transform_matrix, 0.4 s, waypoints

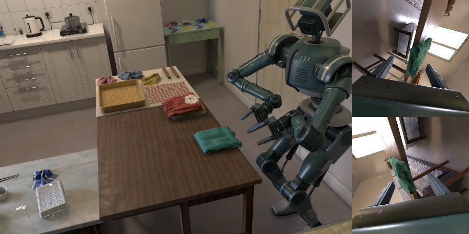R 340 -65 805, 90 16 -42, -42 1 -91, 86. L 344 58 804, 89 -19 -41, 42 -1 91, 86. Base. Camera 984 1237 1656, -18 -86 -48, -97 25 -9
right matrix: 0.138 -0.423 0.896 0.340 -0.987 0.014 0.159 -0.065 -0.080 -0.906 -0.416 0.805; gripper: 0.086
left matrix: 0.174 0.418 0.892 0.344 0.982 -0.013 -0.186 0.058 -0.066 0.908 -0.413 0.804; gripper: 0.086
base: 0.000 0.000 0.000

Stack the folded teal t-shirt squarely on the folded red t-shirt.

right matrix: 0.138 -0.424 0.895 0.356 -0.987 0.014 0.159 -0.066 -0.080 -0.906 -0.416 0.796; gripper: 0.095
left matrix: 0.174 0.418 0.892 0.360 0.982 -0.013 -0.186 0.058 -0.066 0.908 -0.413 0.796; gripper: 0.095
